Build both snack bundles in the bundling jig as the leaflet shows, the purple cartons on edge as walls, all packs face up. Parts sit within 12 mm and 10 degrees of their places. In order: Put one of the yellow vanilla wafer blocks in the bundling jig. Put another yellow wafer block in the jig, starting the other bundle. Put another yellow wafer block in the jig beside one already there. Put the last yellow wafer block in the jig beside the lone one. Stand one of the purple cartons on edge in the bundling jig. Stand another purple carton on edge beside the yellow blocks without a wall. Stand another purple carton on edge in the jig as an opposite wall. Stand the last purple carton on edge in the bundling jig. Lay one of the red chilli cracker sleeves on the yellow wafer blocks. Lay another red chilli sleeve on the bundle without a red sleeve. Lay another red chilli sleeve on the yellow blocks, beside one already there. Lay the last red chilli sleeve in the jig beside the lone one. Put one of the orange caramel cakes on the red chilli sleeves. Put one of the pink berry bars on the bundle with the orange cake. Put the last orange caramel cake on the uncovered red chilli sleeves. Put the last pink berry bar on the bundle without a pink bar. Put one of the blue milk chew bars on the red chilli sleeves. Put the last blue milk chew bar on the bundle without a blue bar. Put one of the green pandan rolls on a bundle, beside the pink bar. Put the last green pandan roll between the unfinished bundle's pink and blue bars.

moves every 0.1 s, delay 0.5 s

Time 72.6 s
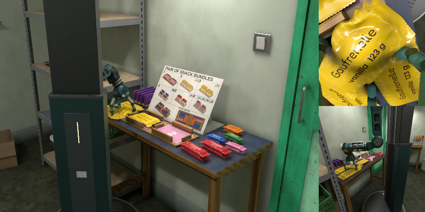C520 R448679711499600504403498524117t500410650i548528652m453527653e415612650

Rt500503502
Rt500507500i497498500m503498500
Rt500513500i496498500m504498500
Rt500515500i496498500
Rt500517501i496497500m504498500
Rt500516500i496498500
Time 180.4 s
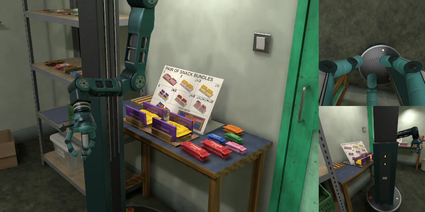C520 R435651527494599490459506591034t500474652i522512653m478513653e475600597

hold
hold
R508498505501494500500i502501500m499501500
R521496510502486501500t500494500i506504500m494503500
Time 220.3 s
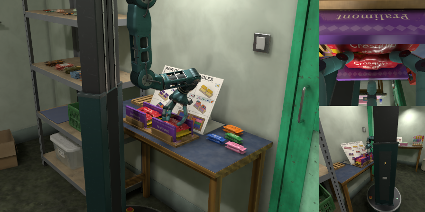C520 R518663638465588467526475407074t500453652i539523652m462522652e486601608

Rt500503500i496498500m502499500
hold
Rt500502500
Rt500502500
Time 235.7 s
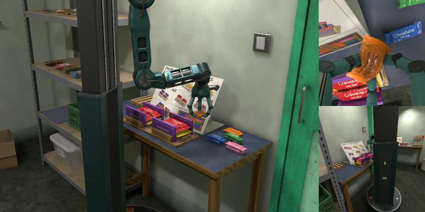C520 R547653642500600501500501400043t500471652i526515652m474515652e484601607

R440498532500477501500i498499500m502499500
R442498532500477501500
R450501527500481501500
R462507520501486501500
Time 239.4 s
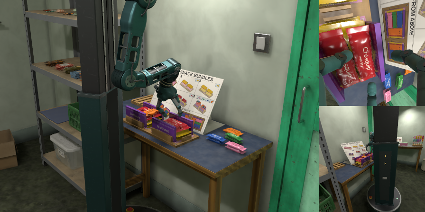C520 R524654645537591519592461506078t500453652i541524652m459524653e468598593

R551509469480468502500
R551511469480468506500
R550513470481469509500
R551514470482468510500
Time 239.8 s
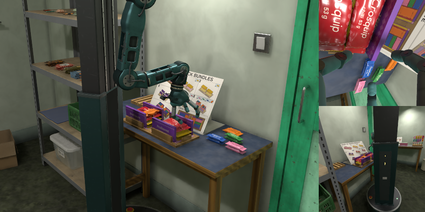C520 R541654632542588523573452549078t500453652i541524652m459524653e468599600

R551513470484467510500
R550512469487467510500
R547512471489468510500
R538510477492474508500
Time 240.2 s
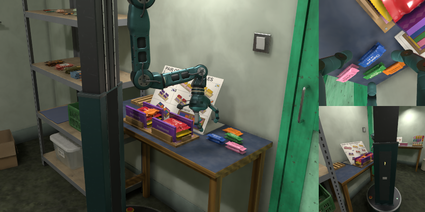C520 R563660617525596515538476589078t500453652i541524652m459524653e491601609

R527506484495481505500
R514503492497490502500
hold
hold
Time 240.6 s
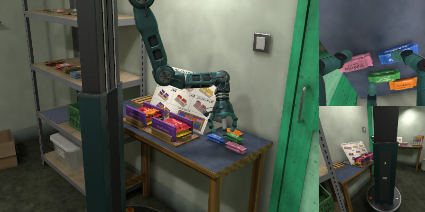C520 R583665605505600504496496600078t500453652i541524652m459524653e514596611

hold
R502515499t500503500i498499500m502499500
R503529497t500508500i493496500m507496500
R503528498t500512500i490494500m510494500
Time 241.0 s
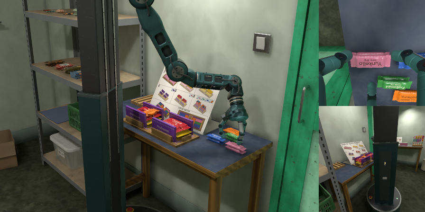C520 R590667600499600500479500598078t500453652i541524652m459524653e522592611

R501518499t500512500i490494500m510494500
R500508500t500512500i490494500m511494500
Rt500512500i490494500m511494500
Rt500512500i490494500m511494500
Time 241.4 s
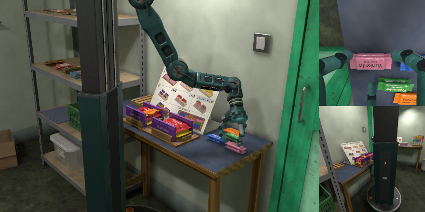C520 R590671600500600500479500598076t500454652i540523652m460523653e523592611

Rt500507500i490494500m510494500
Rt500502499i497498499m504498498
Rt500502499i497498499m504498498
Rt500503499i498499499m503498498
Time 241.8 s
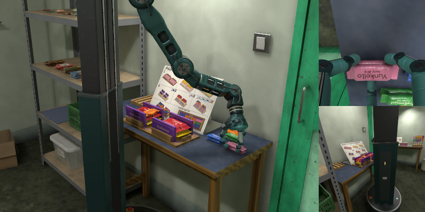C520 R590678600500600500479500598044t500471652i527515652m473515653e529589612

hold
hold
Rm502499500
R500497500
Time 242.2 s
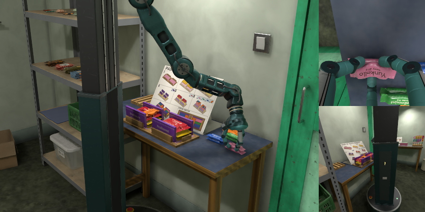C520 R590678600500600500479500598029t500477652i520511652m480511652e528589612

R500492500
R500483500
R500476500
R499482500
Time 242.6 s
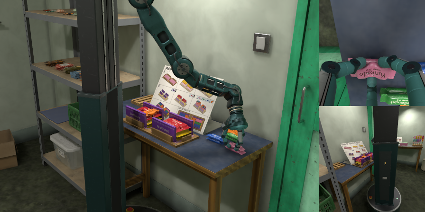C520 R590678600500600500479500598025t500479652i519511652m482510652e528589612

hold
R500500500
hold
hold
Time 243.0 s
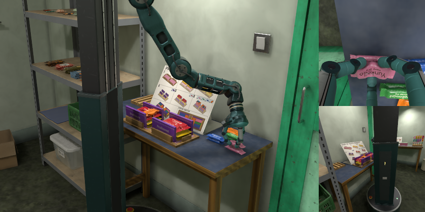C520 R590673600500600500479500598025t500480652i519511652m482510652e526590611

hold
R492495504501506498500
R482490510502514495500
R470488516503523492500
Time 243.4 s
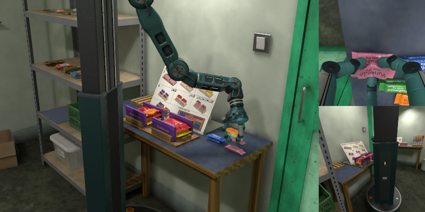C520 R590670600500600500479500598025t500480652i519511652m482510652e524591611

R462489521505531490500
R457490524508535488500
R456490524510535487500
R456490524513534488500
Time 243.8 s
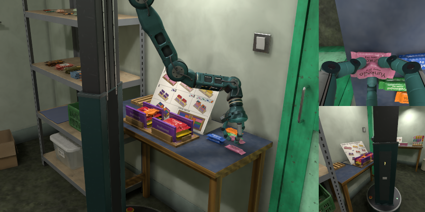C520 R588668601502600501484500599025t500480652i518511652m482510652e523592611

R457490524515534488500
R457490524516534489500
R456491525517534491500
R455491528518534494500
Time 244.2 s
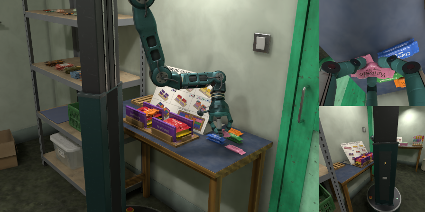C520 R571663611522597505532488594025t500480652i518511652m482510652e500599611

R455491531518533497500
R456492532516532501500
R458493532514531505500
R460495532512530509500
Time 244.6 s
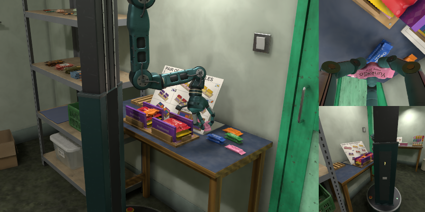C520 R554659621541590510567462564025t500480652i518511652m482510652e479601605

R462496533511529511500
R462496534508529513500
R462496535506529515500
R462498536503530516500
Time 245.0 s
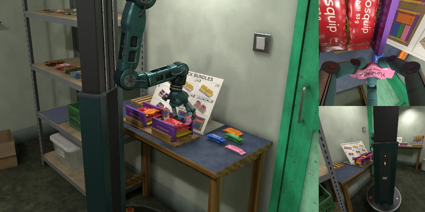C520 R538655632547588509585452523025t500480652i518511652m482510652e469599599

R461499538501532517500
R460499540498533519500
R460499541495533519500
R460498542492534518500
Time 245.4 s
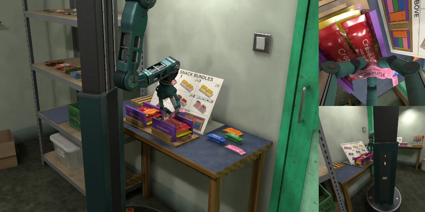C520 R519653646533594501591468475025t500480652i518511652m482510652e472599593

R459498542490534517500
R458499542487534515500
R460501540485533513500
R466504534486527510500
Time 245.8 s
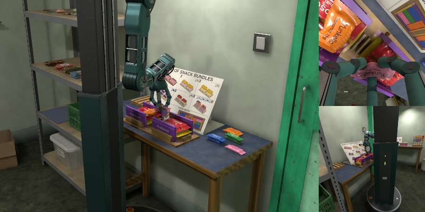C520 R502653661507599487576486437025t500480652i518511652m482510652e481600600

R474507526489520508500
R484513514494512504500
R493518503
R497520497
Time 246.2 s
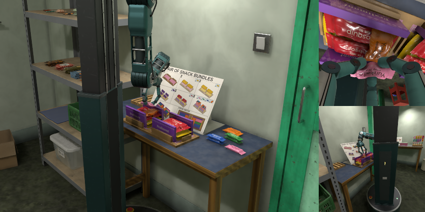C520 R484652677477593472542484411025t500480652i518511652m482510652e487600614

R498518497
R499512499
hold
hold
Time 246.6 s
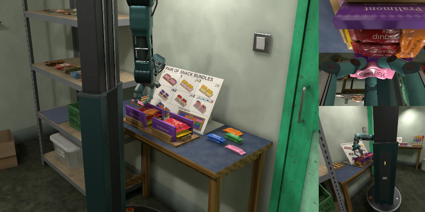C520 R477657684466588468525475406025t500480652i518511652m482510652e488600621

hold
hold
R499499499500500501500
R498498498499500502500t500495501i504502500m496502500
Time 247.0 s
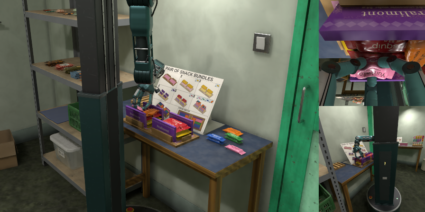C520 R476662683466588468526476406025t500480652i518511652m482510652e488600621

R498497498498500502500t500486501i512507501m488507501
R497496498498500502500t500480501i517510501m483510501
R498497498t500484500m485509500
hold
hold
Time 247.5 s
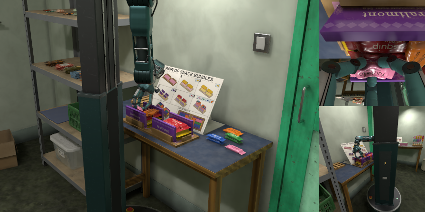C520 R476662683465588468526476406025t500480652i518511652m482510652e488600620

hold
hold
hold
R501489501503500497500t500497500i503502500m498501500
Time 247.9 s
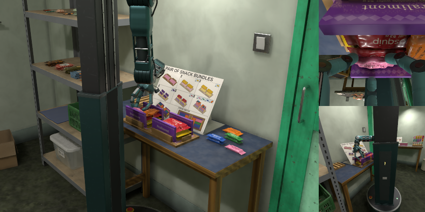C520 R475661682463587466526475407062t500460653i534520653m466519653e488600621

R503479502505500494500t500492500i508504500m493504500
R507475499506501492500t500487500i512507500m488507500
R514479492506503491500t500486500i513507500m487507500
R527486482505507491500t500490500
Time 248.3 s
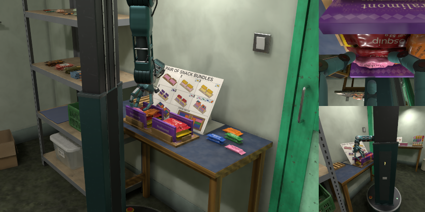C520 R475661682463587466526475407066t500458652i536521653m464521652e488600621

R539494471502511491500
R548499464501513491500
R552500462501514491500
R554500461501515492500
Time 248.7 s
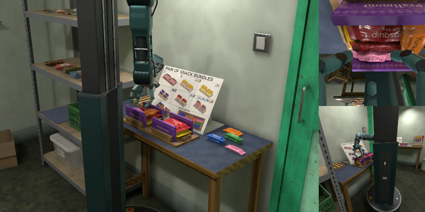C520 R477653682471592473523480405086t500448653i544525653m456526653e486600615

R554500461501515492500
R554501461501515492500
R553501461501515492500
R554500460502515493500
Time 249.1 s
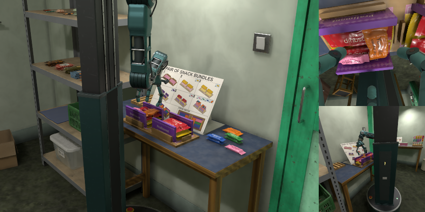C520 R494651670479596481505482402100t500441653i551529653m449529652e483601602

R554500460502515493500
R556502462501516494500
R557504465501515494500
R560506471501515495500
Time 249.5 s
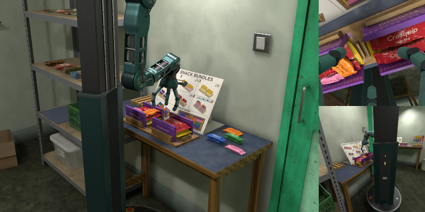C520 R517651655485598488482485403101t500441653i551529653m449529652e475600599

R562510478501514495500
R564514489501514496500
R564518499501513496500
R562521510501512497500
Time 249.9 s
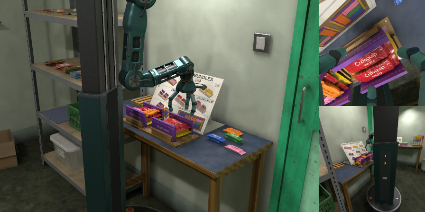C520 R539651639491599494459491409101t500441653i551529653m449529652e477600605

R559524519501512497500
R553526529501512497500
R546525534501511497500
R534520531501509497500
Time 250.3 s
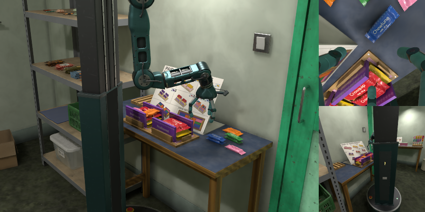C520 R561655632495600497444495418101t500441653i551529653m449529652e489601608

R522514524501507498500
R510507514
R503502506
hold
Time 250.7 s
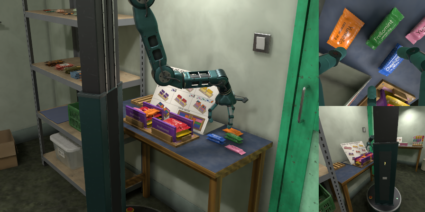C520 R588666641498600499428498430101t500441653i551529653m449529652e515595615

hold
R501515499t500503500i498499500m503498500
R502529498500501500500t500509500i493496500m507496500
R501528497t500512500i490494500m511494500
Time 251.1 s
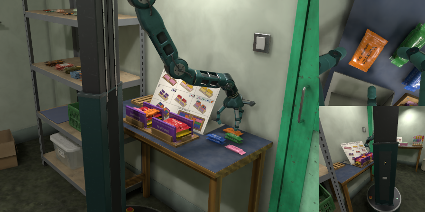C520 R596671649499600500423499436101t500441653i551529653m449529652e523591619

R501517498t500510500i490494500m511494500
R500508499t500511500i490494500m510494500
R500502500500500499500t500511500i490494500m510494500
Rt500512500i489494500m510494500
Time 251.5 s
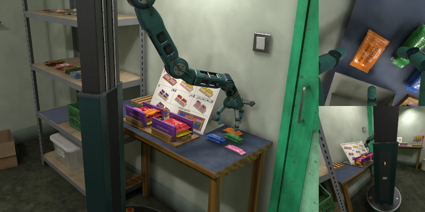C520 R596675648500600500423500436098t500443653i550529653m451529652e526589620

Rt500512500i489494500m510494500
Rt500502499i498499499m502499499
Rt500503499i496498499m503498499
Rt500503499i496498499m504498499
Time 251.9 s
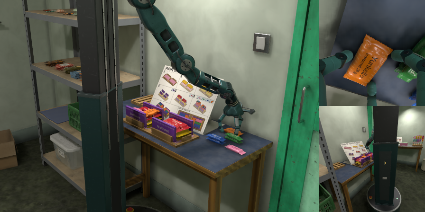C520 R597681648500600500423500437074t500455653i540523653m461522652e530587621

hold
hold
R499500500
R499497500
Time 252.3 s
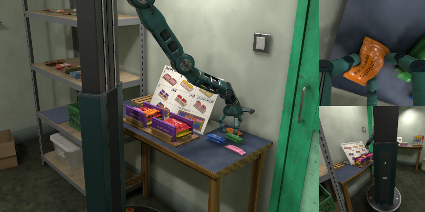C520 R596681648501600500423500437052t500466652i531518652m470517652e530587621

R500492500
R501483500t500502500
R501476500
R499482500i498499500
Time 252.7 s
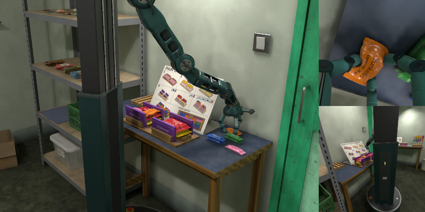C520 R596681648500600500423500437047t500469652i528516652m473515652e530587621

hold
Rm502499500
R501500500t500502500
hold
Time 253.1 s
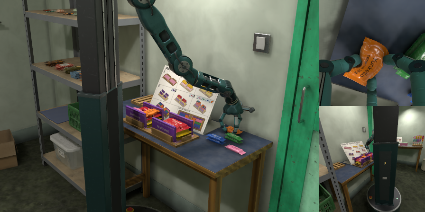C520 R596676648500600500423500437045t500470652i528516652m474515652e525590619

R500499499i498499500
R496494493500495500500m502499500
R490487485500489501500t500502500
R478479474501479501500t500502499i498499499
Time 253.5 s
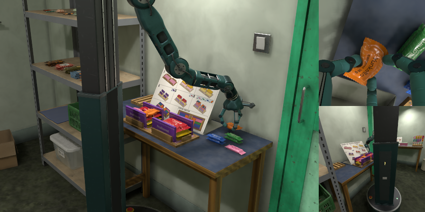C520 R596673648500600500423500437044t500470652i527515652m474515652e523591619

R467474465501470501500t500503499i498499499m502499499
R454473467501465501500m502499500
R445475477501463501500
R438479491500463501500
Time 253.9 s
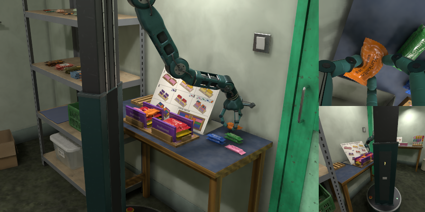C520 R595672646500600500426500433042t500471652i526515652m475514652e521592617

R436483504499465501500t500501500
R435487513499467501500i499500500
R435491518500468501500m500500499
R435493519500468501500
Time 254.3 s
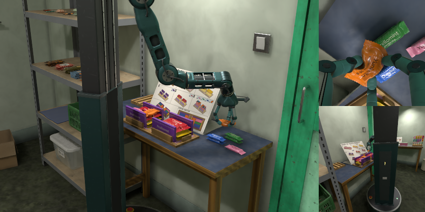C520 R583662635500600501454501411039t500473652i525514652m476514652e510597611

R435495519500468501500m499500500
R436496519500469501500t500500501
R439497518500470501500
R450502515500476501500
